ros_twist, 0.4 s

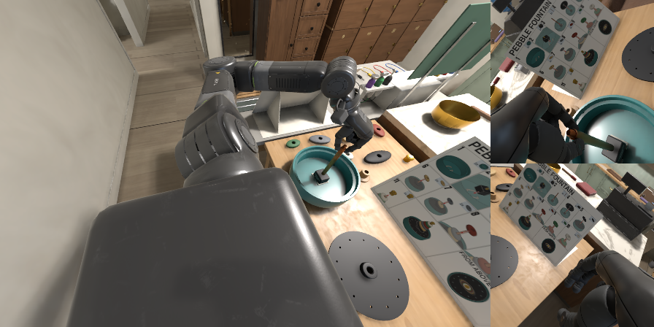R 349 -300 303, -4 13 -99, 94 33 0, 30, tips 15 24 124, 24 69 125, 6 70 125, -10 40 66, -22 40 60. L 389 299 205, -1 1 -100, -81 59 1, 3, tips 15 -34 124, 16 -58 126, 7 -44 65, -10 -41 57, -21 -40 52. Base. Head 75 56. Camera 8 68 605, 15 53 -83, 96 -26 0

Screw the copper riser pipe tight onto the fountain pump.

right_twist: {linear: {x: 0.000, y: 0.000, z: 0.000}, angular: {x: 0.00, y: 0.00, z: 0.00}}
right_gripper: {position: 0.030}
right_thumb: {thumb_x: 0.000, thumb_y: 0.000, thumb_z: 0.000}
right_index: {index_x: 0.000, index_y: 0.000, index_z: 0.000}
right_middle: {middle_x: 0.000, middle_y: 0.000, middle_z: 0.000}
right_ring: {ring_x: 0.000, ring_y: 0.000, ring_z: 0.000}
right_little: {little_x: 0.000, little_y: 0.000, little_z: 0.000}
left_twist: {linear: {x: 0.001, y: -0.002, z: 0.000}, angular: {x: 0.00, y: 0.00, z: -1.82}}
left_gripper: {position: 0.000}
left_thumb: {thumb_x: 0.000, thumb_y: 0.000, thumb_z: 0.000}
left_index: {index_x: 0.000, index_y: 0.000, index_z: 0.000}
left_middle: {middle_x: 0.000, middle_y: -0.003, middle_z: -0.005}
left_ring: {ring_x: -0.002, ring_y: -0.002, ring_z: -0.002}
left_little: {little_x: -0.001, little_y: -0.002, little_z: -0.002}
cmd_vel: {linear: {x: 0.000, y: 0.000}, angular: {z: 0.000}}
head: {pan: 0.00, tilt: 0.00}
